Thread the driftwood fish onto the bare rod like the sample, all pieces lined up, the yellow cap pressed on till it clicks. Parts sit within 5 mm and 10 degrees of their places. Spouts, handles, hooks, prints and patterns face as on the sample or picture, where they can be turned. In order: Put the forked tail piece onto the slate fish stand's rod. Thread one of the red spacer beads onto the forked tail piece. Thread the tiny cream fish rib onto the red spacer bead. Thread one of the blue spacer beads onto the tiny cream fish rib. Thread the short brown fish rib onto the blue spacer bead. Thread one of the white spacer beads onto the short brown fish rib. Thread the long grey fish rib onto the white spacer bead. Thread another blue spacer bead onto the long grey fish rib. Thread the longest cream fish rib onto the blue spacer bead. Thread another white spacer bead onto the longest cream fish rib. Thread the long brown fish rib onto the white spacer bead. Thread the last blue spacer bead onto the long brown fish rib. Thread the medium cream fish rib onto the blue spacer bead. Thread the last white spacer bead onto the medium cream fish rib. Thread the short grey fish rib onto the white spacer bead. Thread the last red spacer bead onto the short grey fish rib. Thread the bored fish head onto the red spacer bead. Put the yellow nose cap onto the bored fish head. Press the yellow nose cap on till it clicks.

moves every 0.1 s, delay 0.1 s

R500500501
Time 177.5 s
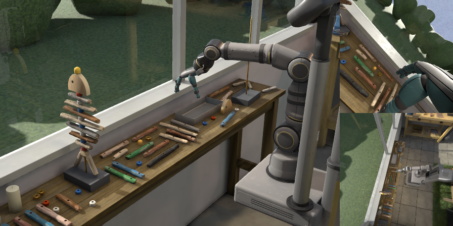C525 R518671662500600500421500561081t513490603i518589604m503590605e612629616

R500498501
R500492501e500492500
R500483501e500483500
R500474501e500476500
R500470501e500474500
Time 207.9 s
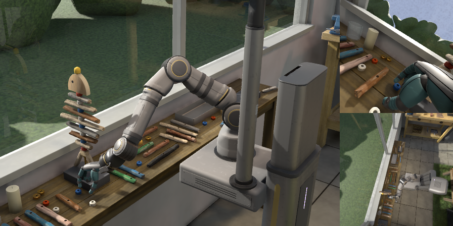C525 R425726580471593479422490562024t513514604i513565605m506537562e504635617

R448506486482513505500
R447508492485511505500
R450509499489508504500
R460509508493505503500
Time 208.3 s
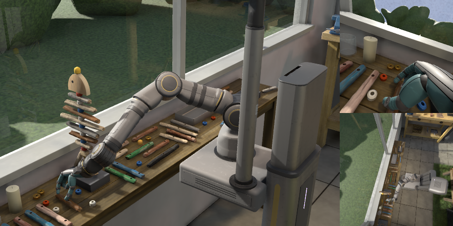C525 R408728575463587467431498573024t513514604i513565605m506537562e499645615

R473507513
R486503512
hold
hold
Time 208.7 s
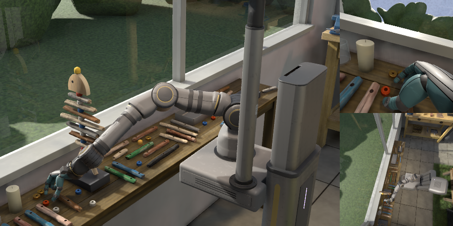C525 R399731578461585465434501575024t513514604i513565605m506537562e496655613

hold
R500499501
R499501500t500503500i500497500
R496507498t500505500i500495500
R493514495i500495500
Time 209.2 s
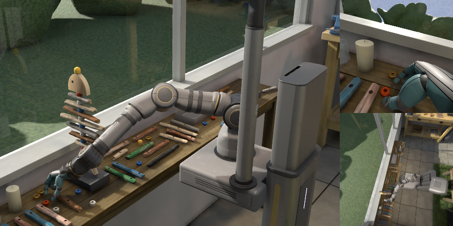C525 R398731579460585465434500575020t513516604i513562605m506537562e496656613

R493515494t500504500i500495500
R494512495t500504500i500495500
Ri500495500
Rt500503500i500494500
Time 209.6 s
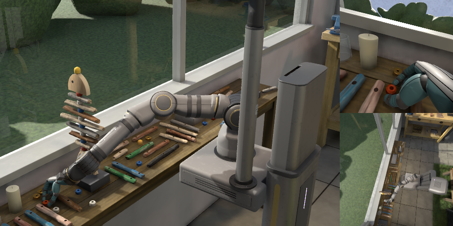C525 R396736577461585465433500575014t513521604i513557606m506537562e495661610

Rt499504500i500494500
Ri501494500
Rt500502500i501496499
Rt501507498i501492497m500500499
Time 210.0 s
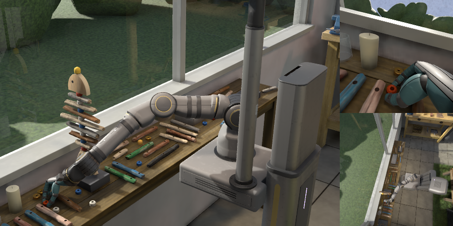C525 R396736577461585465433500575010t513522605i513553606m506537562e495662610

Rt502512497i502489496m500500497
Rt501513496
Rt501514496i502488496m500500497
R500498501m500500497
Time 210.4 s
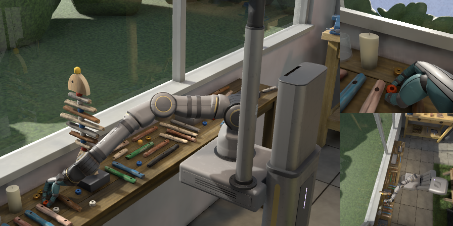C525 R396736577461585465433500575008t513523604i514552605m506537559e495662610

R500487501t501512497
R502474501m500500497
R510459500500501500500
R521451498500503500500
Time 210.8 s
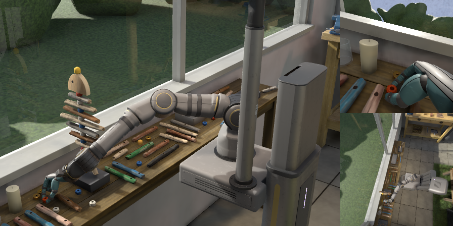C525 R396731577460585465434500575009t513523604i514551605m506537556e495660611

R534449498500505500500m500500498
R545453497500508500500
R553459497500512499500
R557463496500514499500
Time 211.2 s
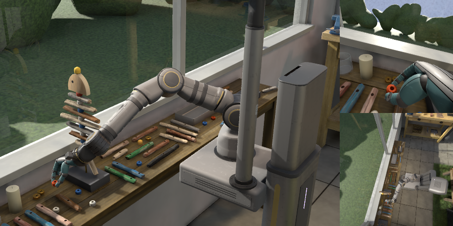C525 R408714576458584468439500579009t513523604i514551605m506537554e500642615

R559467497500516499500
R560469499500517499500
R559470506500517499500
R557469515500517499500t502513497m500501499
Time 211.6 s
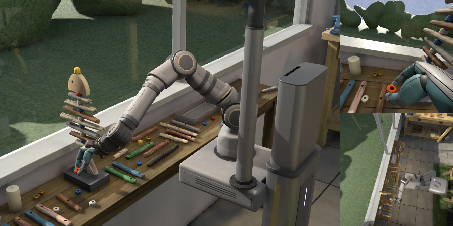C525 R429702575452585476455500590009t513523604i514551605m506537553e510627614

R553469526501517500500
R548470534501518500500
R542472542500518499500
R537474548500517499500
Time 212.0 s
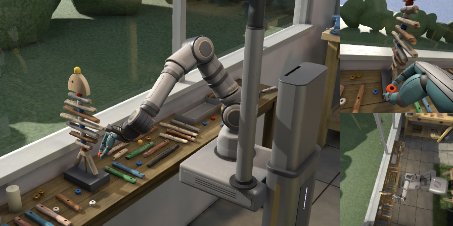C525 R447691584448584487475500597009t514523605i514551605m506538553e524614615

R531475554500517499500
R527477556500517499500
R521479555500517499500
R517482551500515499500
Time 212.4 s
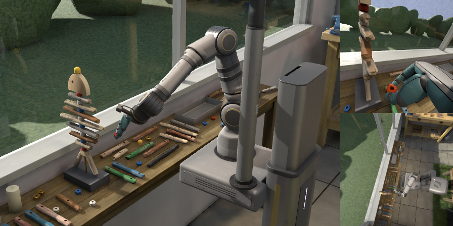C525 R458682603447585497495500600009t514523605i514551605m506538553e542606615

R512486542500512500500
R509489532500509500500
R505494519
R502497509
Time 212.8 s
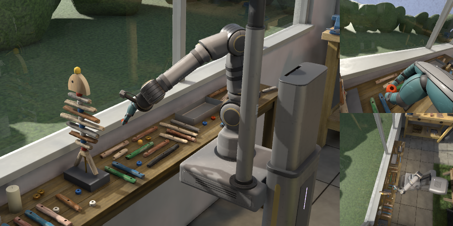C525 R463677617447585505510500600009t514523605i514551605m506538553e554604610

hold
hold
hold
B499494500
B498484500
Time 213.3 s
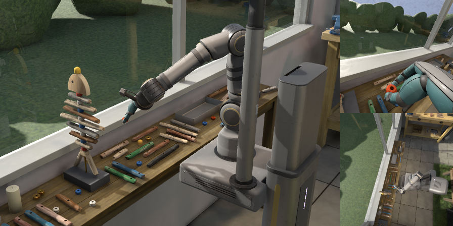C525 R463677618447585505510500599009t514523605i514551605m506538553e554604610

B497473500
B496463500
B495453500
B494445500
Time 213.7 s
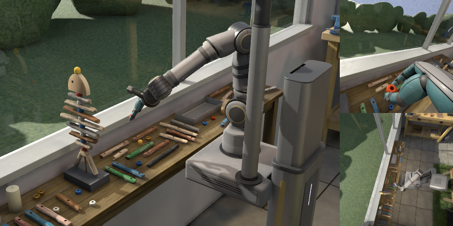C525 R470677625447585505510500599009t514523605i514551605m506538553e562604617

B494439500
B493435500
B493433500
B492433501
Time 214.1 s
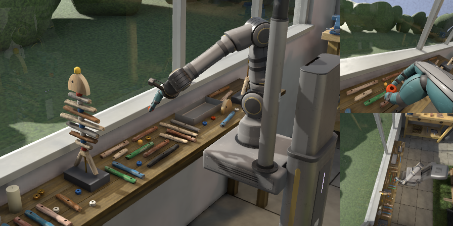C525 R487677644447585505510500599009t514523605i514551605m506538553e579604636

B493434501
B493438500
B494443500
B494451500
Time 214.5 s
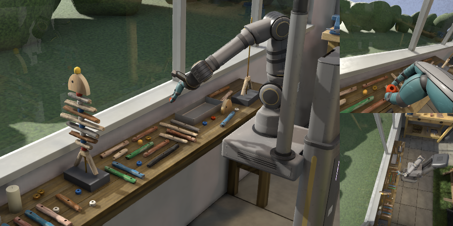C525 R507677664447585505510500600009t514523605i514551605m506538553e598604656

B495459500
B497469500
B498480500
B499491500
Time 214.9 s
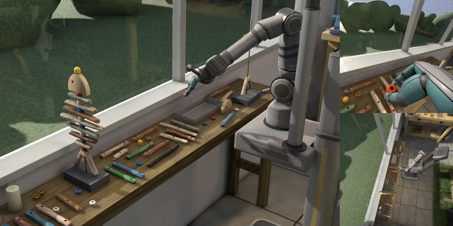C525 R520677678447585505510500600009t514523605i514551605m506538553e612604671

hold
hold
hold
hold
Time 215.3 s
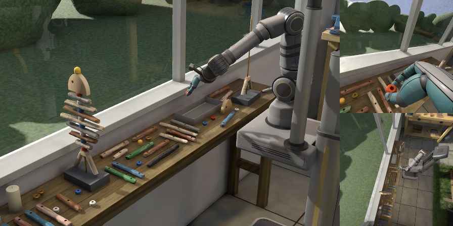C525 R521677679447585505510500600009t514523605i514551605m506538553e612604671

R503496512500503500500
R506493523500506500500
R511488539500510500500
R515484548500513500500
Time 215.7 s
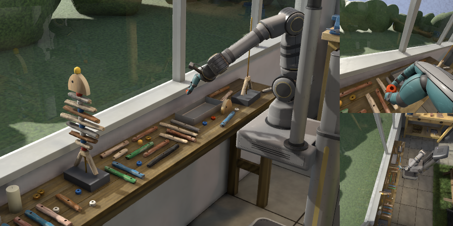C525 R522676684448585508514500599009t514523605i514551605m506538553e615604670

R518481555500515500500
R519480557500516500500
R521480557500517500500
R522480557500517500500
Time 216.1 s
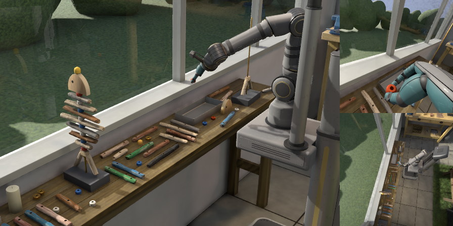C525 R528670700449585515529500596009t514523605i514551605m506538553e619604668

R523479556500516500500
R524478555501516500500
R526477554501516500500
R527477553501517500500
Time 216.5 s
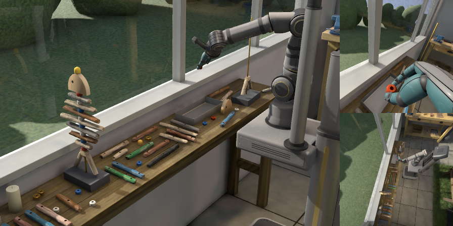C525 R536663720453585525548501588009t514523605i514551605m506538553e621604667

R528477552500517500500
R529477552500517499500
R531476550500516499500
R532475549501516500500
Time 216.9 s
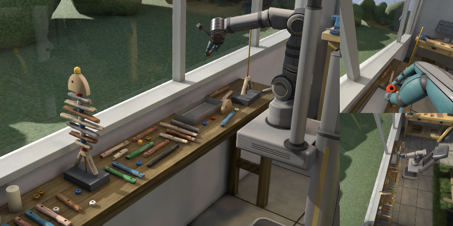C525 R548653741461585535567500574009t514523605i514551605m506538553e619604669

R533475548501516500500
R534475547501516500500
R535475547500516500500
R536475546500516500500
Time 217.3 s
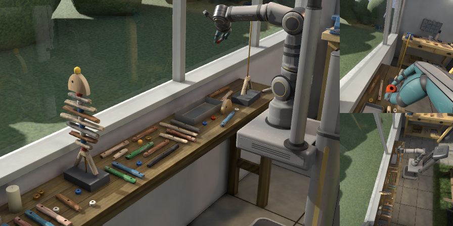C525 R559645756467585541579500562009t514523605i514551605m506538553e618604672

R537475546500515500500
R538476545501513500500
R539477545501510500500t502513496i501489497
R540478545501507500500
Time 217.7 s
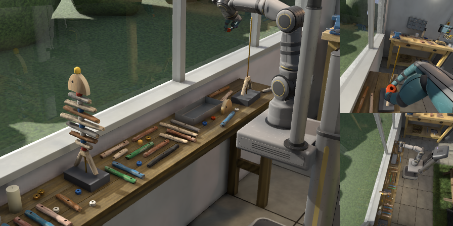C525 R572637773475585546589501546009t514523605i514551605m506538553e614604679

R541479544500505500500
R542482543
R542485540i502487496
R540489536
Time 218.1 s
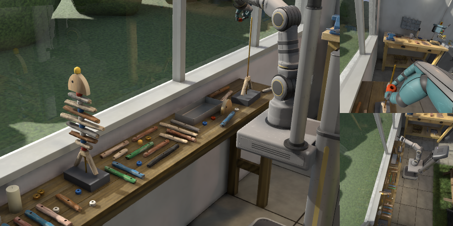C525 R589629790479585548592501539008t515524604i513553606m506538553e612605688

R533493528
R524496520
R514498511
Rt499511497i502486495
